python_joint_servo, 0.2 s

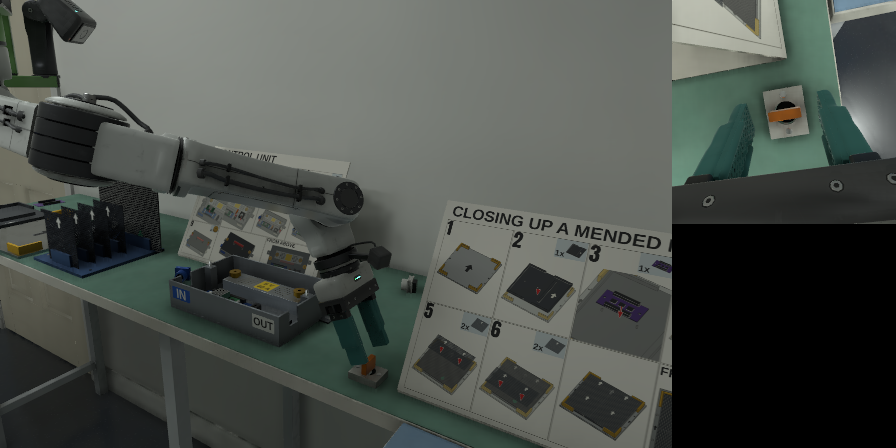R joints 70 88 -107 65 -108 61 64, 847 -427 54, 21 -37 -90, -86 -50 1, 56. Torso joints 442. Base. Camera 492 -1010 452, 43 85 -29, 89 -45 1
arm.servo_j([1.223, 1.544, -1.875, 1.141, -1.882, 1.058, 1.115])
arm.gripper.move(0.056)
torso.move(0.442)
base.move(0.000, 0.000, 0.000)

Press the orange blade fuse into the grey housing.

arm.servo_j([1.216, 1.516, -1.884, 1.117, -1.896, 1.032, 1.113])
